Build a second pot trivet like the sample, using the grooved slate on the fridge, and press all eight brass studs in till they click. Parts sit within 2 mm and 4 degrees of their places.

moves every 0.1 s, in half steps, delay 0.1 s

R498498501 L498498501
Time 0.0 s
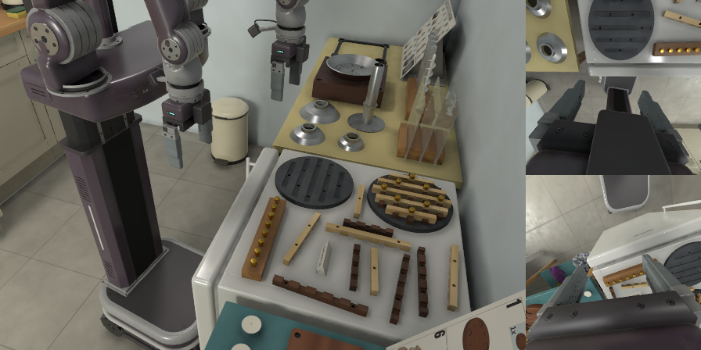C539 R467619421500600500547500588094e439499432 L519611480501600499453500412094e484499505

B500499502
B499498506
B498495512
B496493519
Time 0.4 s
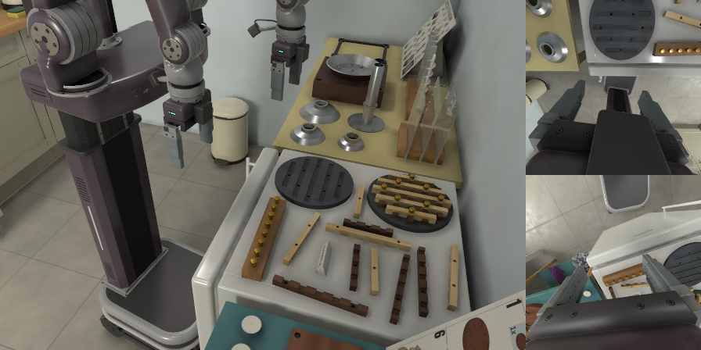C539 R468619421500600500546500589094e439499432 L519611481501600499454500411094e484499505

B495490526
B494488532
B494485537
B493483543
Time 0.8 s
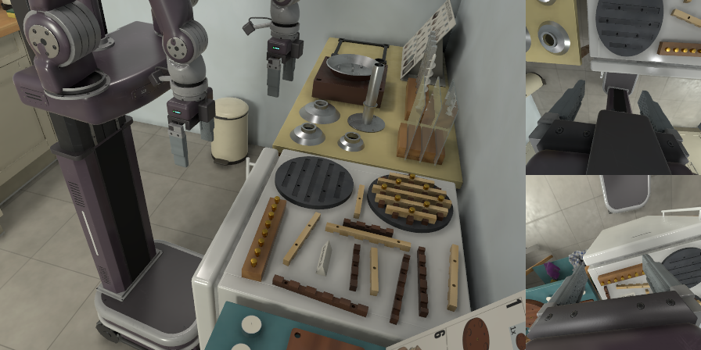C539 R469619423500600500539500592094e440499431 L516611486501600499461500408094e479498507

B492481549
B491479555
B490477559
B489476564
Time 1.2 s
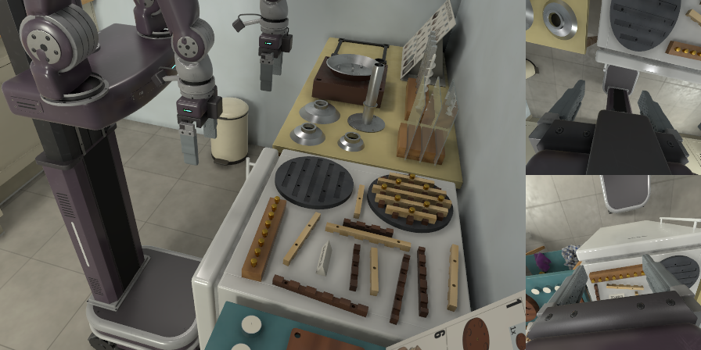C539 R472619425500600500525500597094e442499430 L509611495501600499475500403094e471499510

B489474568
B489472572
B488470576
B487469580
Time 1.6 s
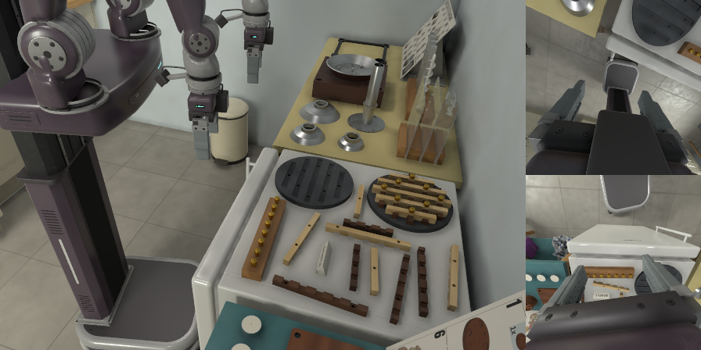C539 R475619430500600500505500600094e445499428 L498611506501600500495500400094e457499513

B487468582
B487467584
B487466586
B486466588
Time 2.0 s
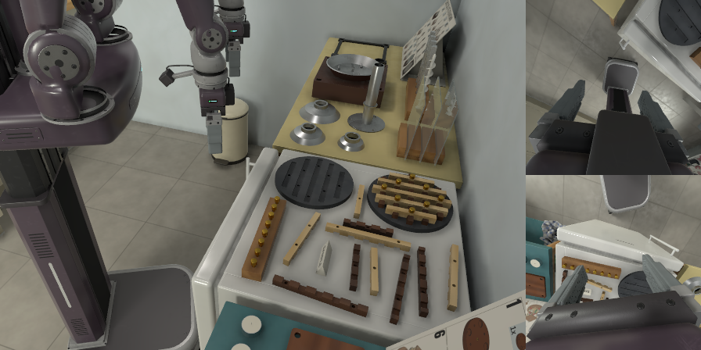C539 R478619435500600500484500599094e449499427 L484611514501600500516500401094e441499512

B486465589
B486465590
B486465590
B486466589
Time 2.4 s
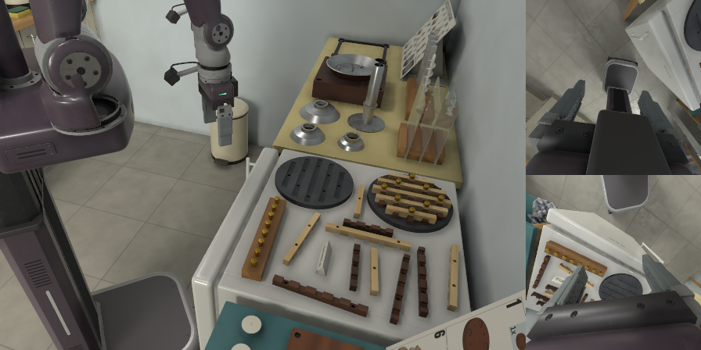C539 R479619443500600500456500590094e453499427 L462611520501600500544500410094e424499507

B487466588
B487466586
B487466585
B487468582
